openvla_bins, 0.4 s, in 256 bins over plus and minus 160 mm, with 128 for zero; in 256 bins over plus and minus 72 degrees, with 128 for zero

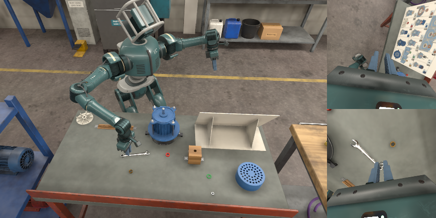R -192 234 1160, 1 72 69, -36 65 -67, 12. L 325 -262 1347, 22 81 54, -6 56 -82, 19. Base. Camera 1839, -1 -72 -69

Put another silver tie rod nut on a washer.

183 81 127 127 86 87 0 128 128 128 128 128 128 44 128 128 128
